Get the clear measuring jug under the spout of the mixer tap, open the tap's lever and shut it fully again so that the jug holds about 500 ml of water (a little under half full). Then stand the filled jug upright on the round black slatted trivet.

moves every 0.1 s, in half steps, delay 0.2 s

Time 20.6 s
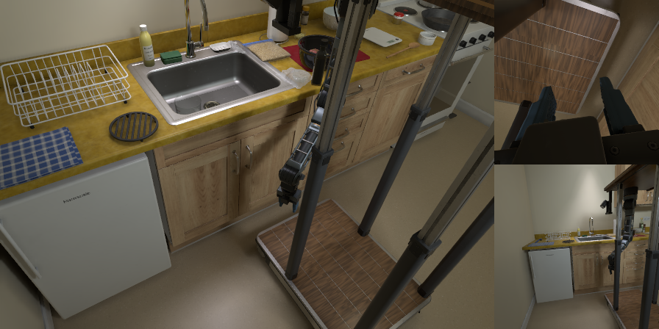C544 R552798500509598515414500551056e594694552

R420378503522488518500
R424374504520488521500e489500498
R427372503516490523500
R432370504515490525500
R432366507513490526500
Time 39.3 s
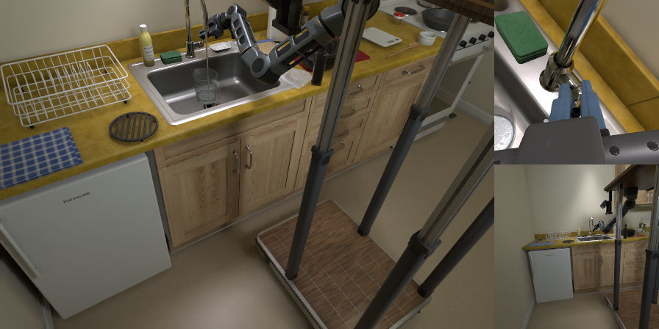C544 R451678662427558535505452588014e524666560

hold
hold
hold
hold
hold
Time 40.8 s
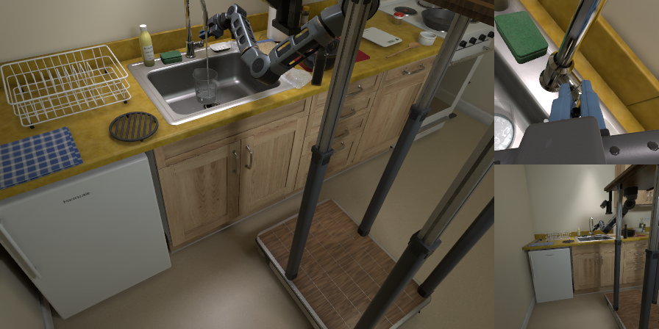C544 R451678662427558536505452588014e524666560

hold
hold
hold
hold
hold
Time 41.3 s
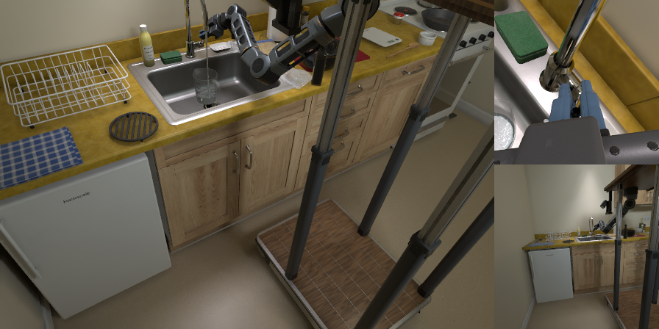C544 R451678662427558536505452588014e524666560

hold
hold
hold
hold
hold
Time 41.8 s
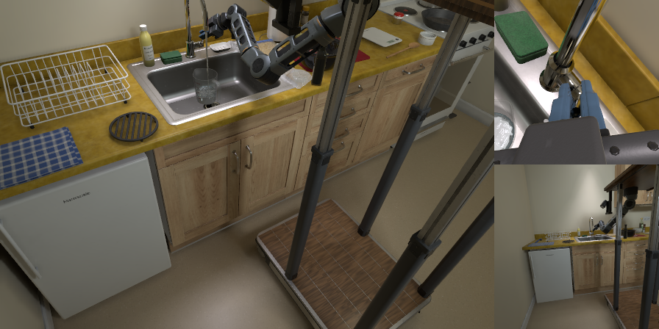C544 R451678662427558536505452588014e524666560

hold
hold
hold
hold
hold
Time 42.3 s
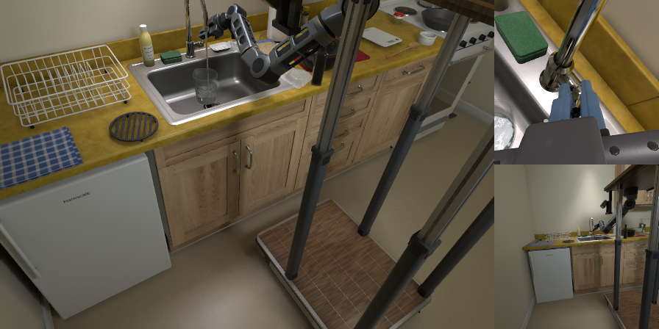C544 R451678662427558536505452588014e524666560

hold
hold
hold
hold
hold
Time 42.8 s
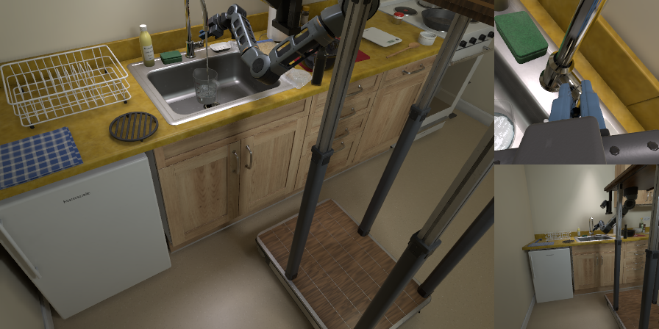C544 R451678662427558536505452588014e524666560

hold
hold
hold
hold
hold
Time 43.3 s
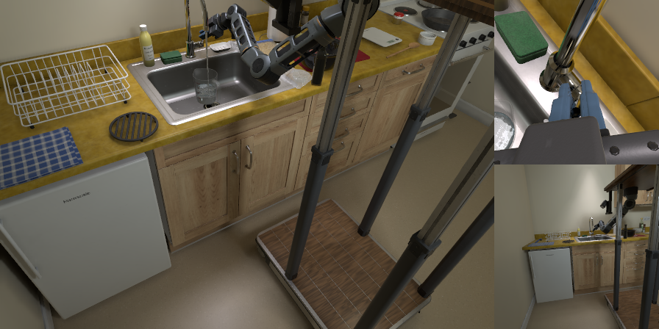C544 R451678662427558536505452588014e524666560

hold
hold
R501502503
R497500508490502493500
R494496513479502485500
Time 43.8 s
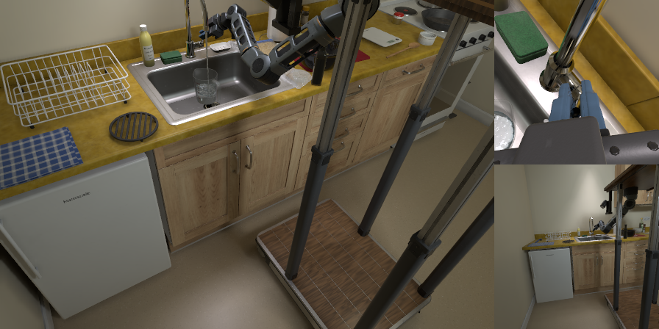C544 R451678662427558536505452588014e524666560

R494494520472500481505
R494492520471500482500
R492492522469500481500
R494494520469500481500e469428566
R494494520469500481500
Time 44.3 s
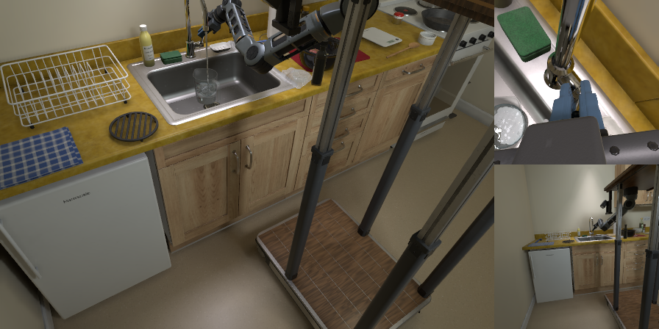C544 R449677665436574522500471596011e516652572

R495496518473502483500
R497496518476502486500
R499496516479500488500
R498496513482500490500
R500496510486500493500
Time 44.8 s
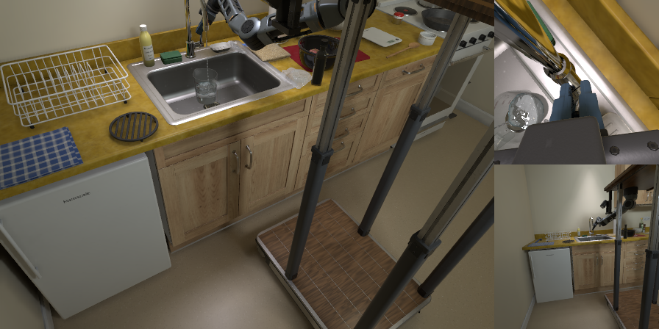C544 R447677669449586501498497600012e512636588

R503496507
hold
hold
hold
R503496499500500500500
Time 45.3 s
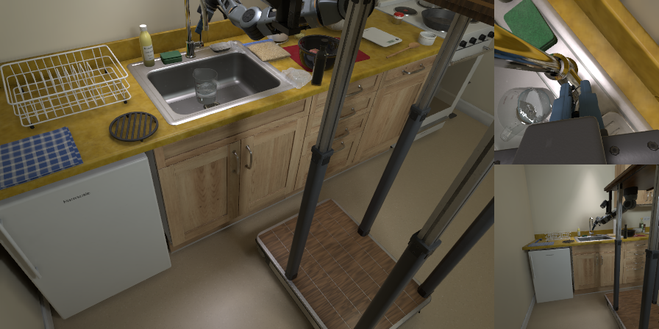C544 R446677670453588495497504600012e513633592

hold
hold
hold
R503496499500500500500
hold
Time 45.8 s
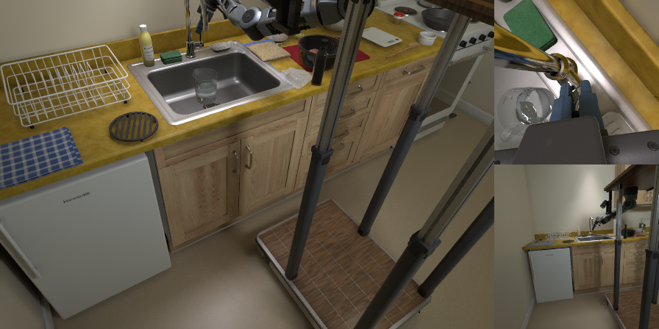C544 R446677670453588496497503600011e513633592

hold
hold
R503494502497500501540
R504494505497500501540
R504494505497502501540
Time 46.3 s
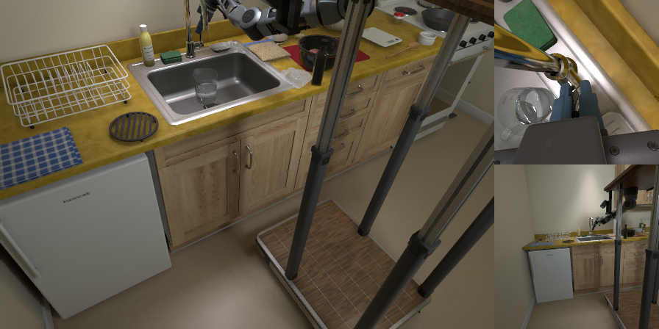C544 R446677670453588496497503600011e513633592

R504494505499502502540
R504496501499500502537
R505492496502500501500
R514476497
R526458498
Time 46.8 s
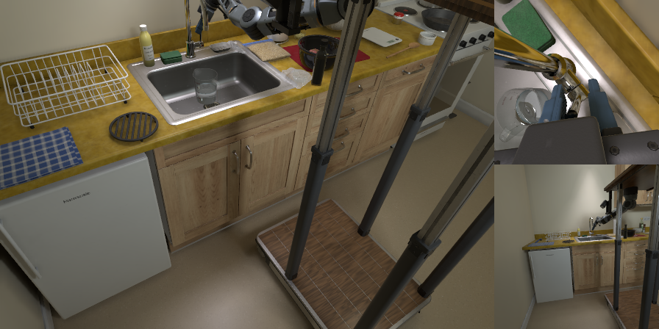C544 R446677671452588496498504600034e513633592

R546446493500502500500
R562448477499506497500
R571482454501510496500
R572520435500514493500e503566422
R571544425501516491500e511574413
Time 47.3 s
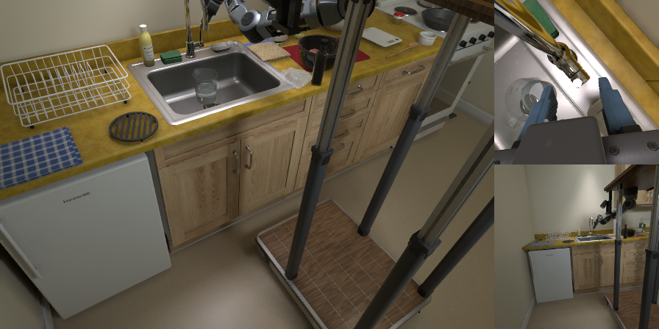C544 R457666668452588498501503600053e512639584

R571550422501516491500e520576412
R566556422500518490500e530576414
R557560421498522492500e536570413
R544562419498526492500
R531566417497532491500
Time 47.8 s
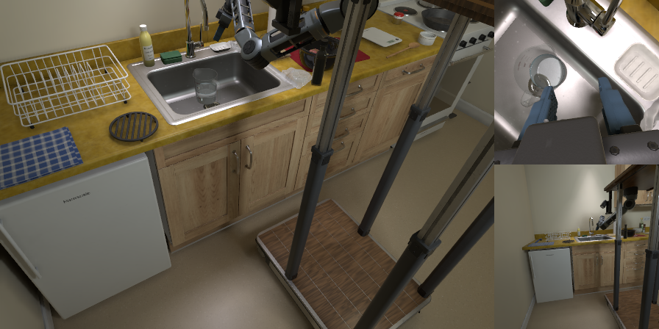C544 R474678649459591506516501599053e517658561

R514566420497536491500
R500562427497536491500e534532419
R490560430497536491500e527520426
R486558432496536492500e525514432
R486554437497536493500e524510441
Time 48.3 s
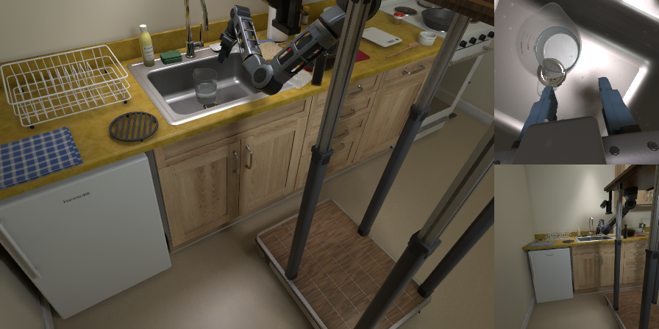C544 R478695629468594515544501590053e527669539

R488546443496532495500e518506449
R489534456498524496500
R494524469498516496500
R499508484499508497500
R502500494
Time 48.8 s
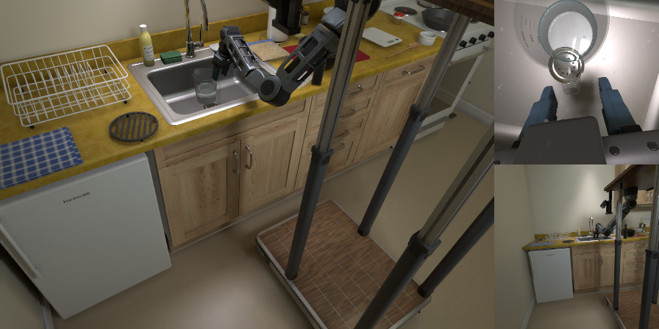C544 R474708615478595520567500574053e532671527

hold
hold
R504502498
R505512496
R499534502
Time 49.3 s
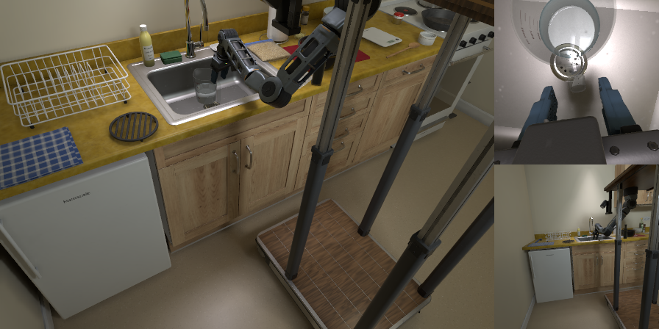C544 R474709614479596520569500573053e532671527

R489552512
R486560517
R484560516
R486550513e497500515
R492536509
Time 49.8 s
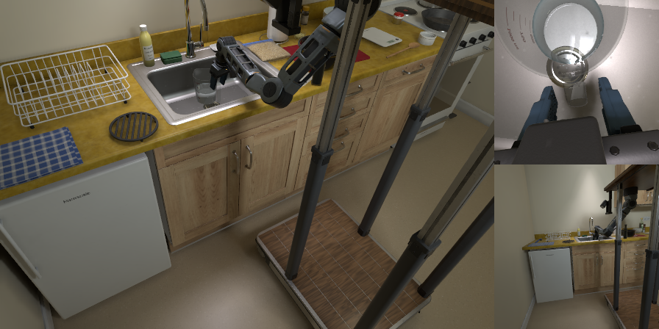C544 R471721616480596520569499573053e534673531

R495516504
hold
hold
R503496499
R503496499499500502460
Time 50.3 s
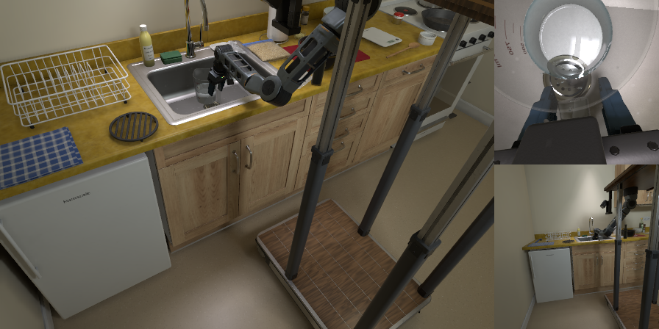C544 R469728618479596520569500573053e533673532

R503496499499500502460
R503496499500500500460
hold
R501496498500500500460
R501496498502500501465
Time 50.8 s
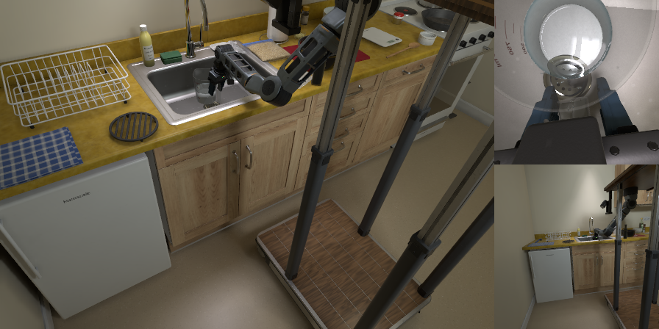C544 R470728618479596520569500573040e533673532

hold
hold
R502496501
hold
hold
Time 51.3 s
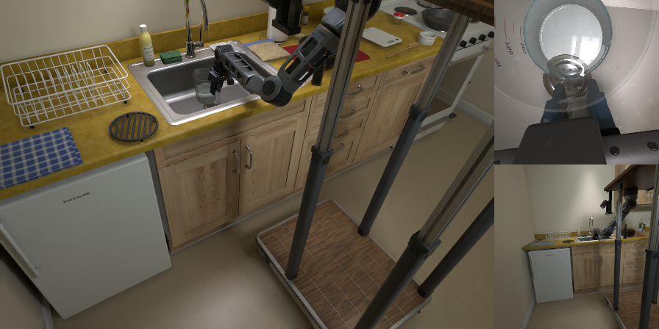C544 R469728618479596520569500573026e533673532

hold
hold
R500476493
R496452485
R488420472501496503500
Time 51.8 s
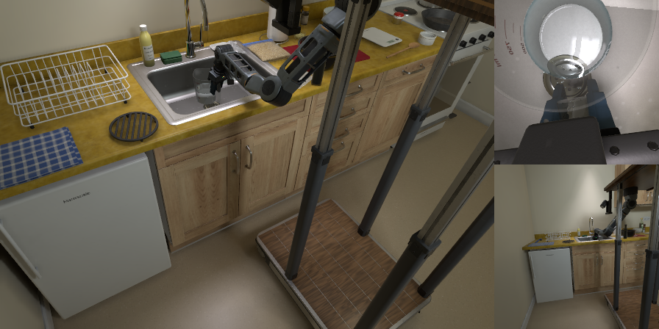C544 R470728618479596520569500573026e533673532

R486402461502494504500e484480467
R482396449503490502500e485478458
R477400438503488502500e488478458
R477402435502486504500e490478462
R476402432502486504500e487476462
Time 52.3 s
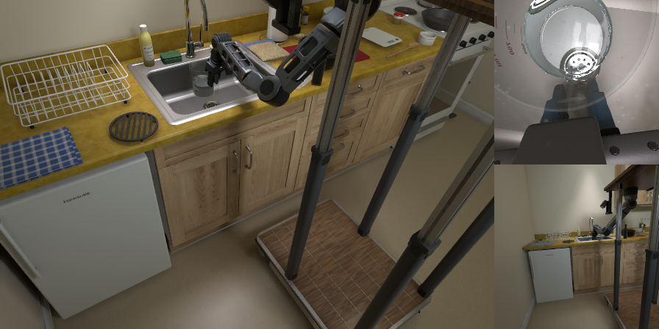C544 R466709608479596518565500576026e529668524

R475404431501486503500e486474464
R473404430501486503500e485470463
R474406429502486504500e485468463
R472412425502486504500e488468460
R465424417502486504500e491470460
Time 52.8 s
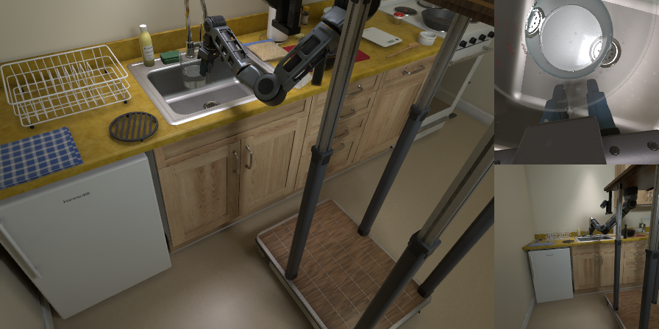C544 R459686591477596515555500584026e525660515

R459434411502486504500e494470459
R455452403502486504500e501474457
R452466404501488503500e504476459
R450478400501490503500e506480460
R447486400501490503500e506482463
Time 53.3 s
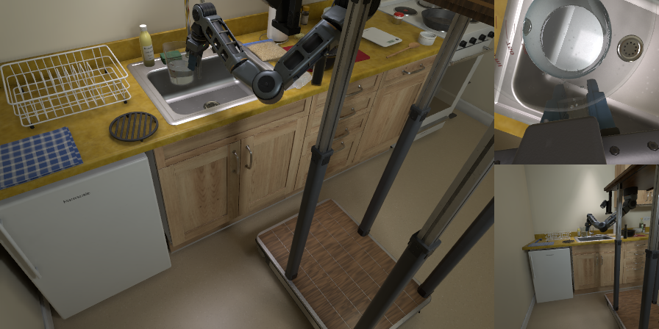C544 R449671568475596512544500590026e523652505

R448492399502488504500e507482466
R448490399502488504500e504478469
R448490399499490504500e502476472
R448492399499490504500e498472474
R447492400499490504500e496470478
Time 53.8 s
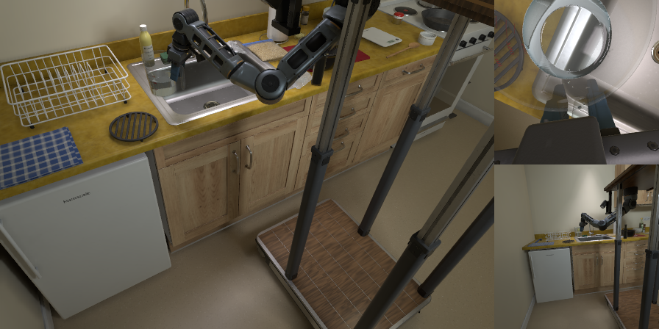C544 R435670543475596510536499593026e523646497

R447490400502490504500e491468482
R449490401502490504500e489466485
R451492405499490504500e488466489
R460502421499490504500e489472495
R469514442e490484500
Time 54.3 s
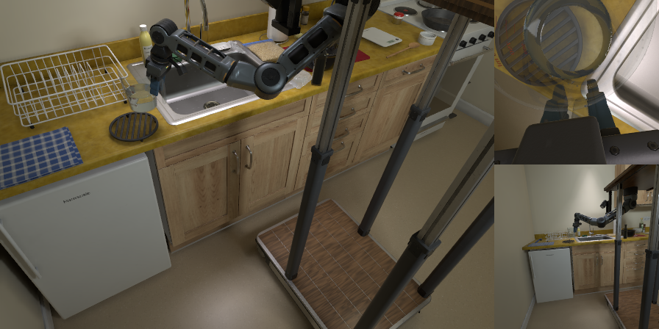C544 R421670517474596508528499596026e520637493

R484524467e499500502
R495526487499498504500e503512502
R501516498e506512502
hold
hold
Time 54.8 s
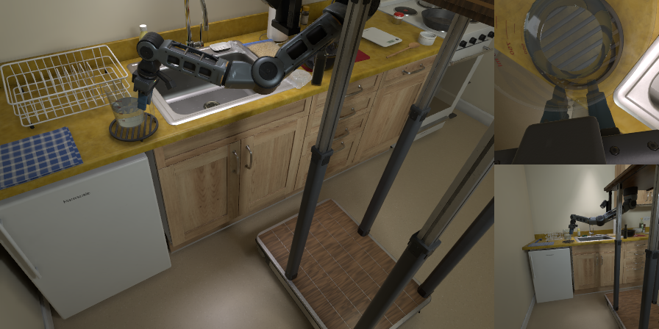C544 R415677506473596506523500597026e519636494

R503492499
hold
R503496499501500506500
R503502499
R503504499
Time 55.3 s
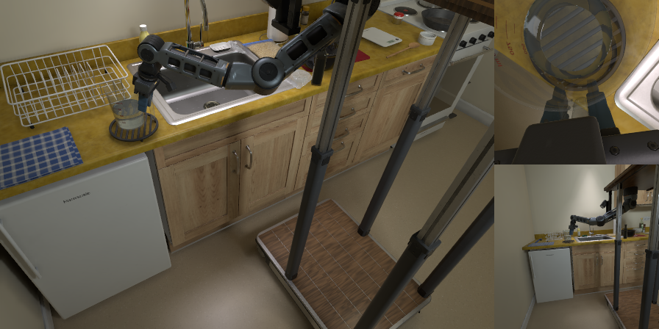C544 R415677506473596506523500597026e519636494

R502504501
R502504501
R501504498
R501504498
R501504498
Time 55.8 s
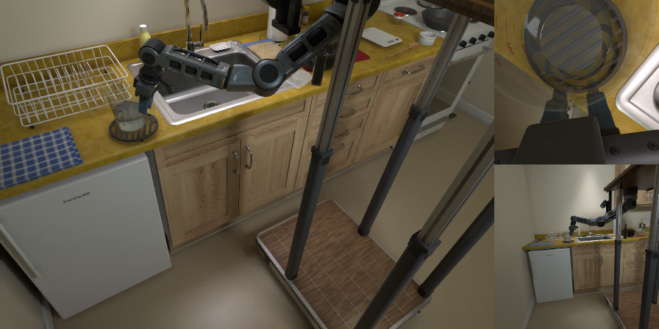C544 R415680506472596506523500597026e520638494

R503504499
R503492499501500503500
R503492499
hold
hold
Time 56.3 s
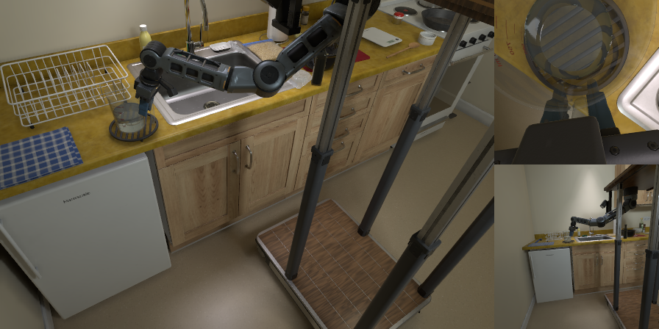C544 R414682506471595506523501597026e520639494

hold
hold
R503492499502500501539
R503498499501500498500
hold
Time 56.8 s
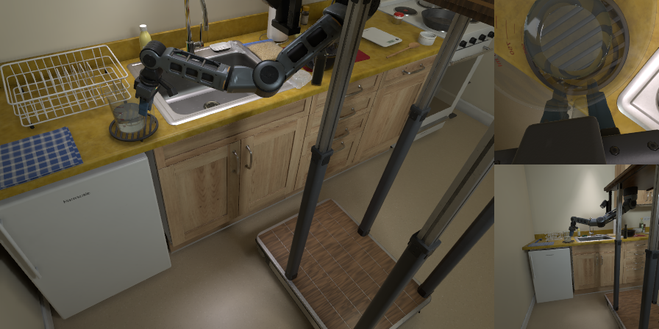C544 R414682506471596506523501597026e520639494

hold
hold
hold
R506494499
R509476497
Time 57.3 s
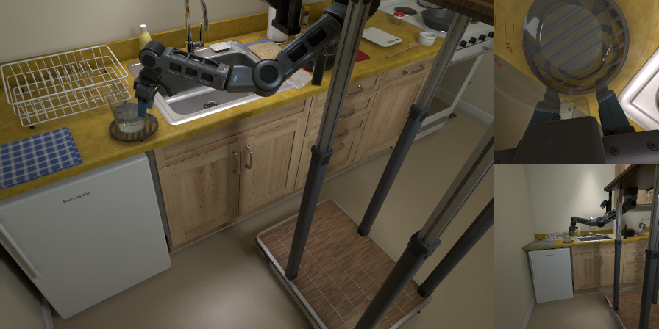C544 R414682506472596507523500597054e520638495

R515452496
R523426494
R531410494
R536404491e510474468
R537412492
